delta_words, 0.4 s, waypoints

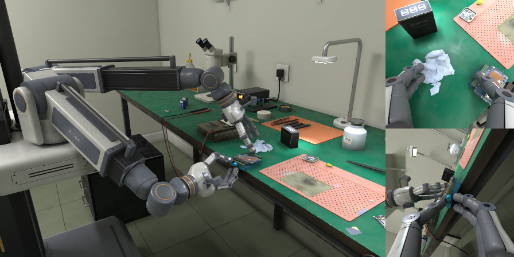R 93 399 765, 76 0 65, 27 91 -32, 14, tips 0 -16 145, 12 15 146, -12 15 147. L 182 372 884, 52 85 -10, -23 3 -97, 98, tips 0 58 146, 12 -56 147, -12 -56 147. Camera 409, -1 34 94, 100 4 0

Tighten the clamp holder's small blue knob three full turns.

R right 4 down 4 near 4 tipnear 40 tipright 35t500500500i500500500m500500500 L down 5 tipaway 1 close 1t500499500i500499500m500499500
